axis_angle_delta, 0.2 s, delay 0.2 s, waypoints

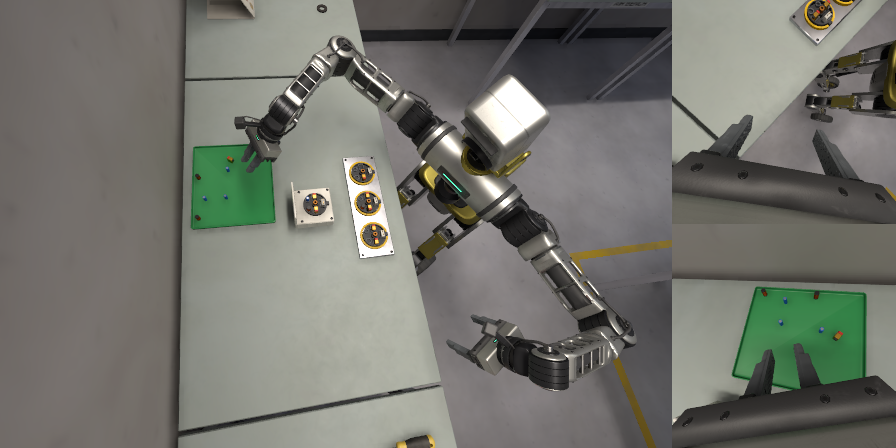R 532 -422 140, 58 -11 -80, -19 -98 -1, 28. L 379 306 177, 0 -42 -91, -100 -1 0, 84. Base. Camera 700 60 953, -29 -21 -93, -77 63 10

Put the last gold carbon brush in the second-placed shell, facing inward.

right position: 0.9 -8.4 -3.0; rotation: -0.02 -0.04 -1.00 38.9
left position: 0.0 0.0 0.0; rotation: -0.06 0.39 -0.92 0.8
base: 0.0 0.0 0.0
